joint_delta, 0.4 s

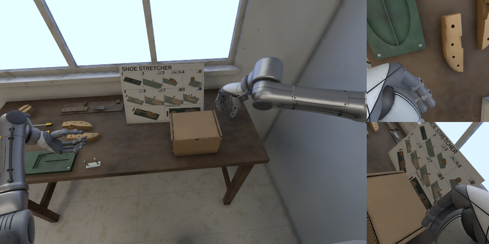R joints 51 67 -62 120 55 -57 40, 611 -243 242, -8 -4 -100, 86 50 -8, 36, tips 14 25 134, 24 76 135, 6 77 135, -11 77 131. L joints 23 26 16 78 62 -100 112, 646 366 130, 35 -91 -19, 15 -15 98, 28, tips 15 -29 134, 25 -72 135, 7 -73 135, -12 -73 131. Torso joints 858. Base. Head -7 49. Camera 134 -16 754, 65 -7 -75, -12 -99 0

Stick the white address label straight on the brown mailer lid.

R501499500500499499500501t500500500m500500500r500500500 L501501500498501500499501t500501499i500500499r500501500 B485578511
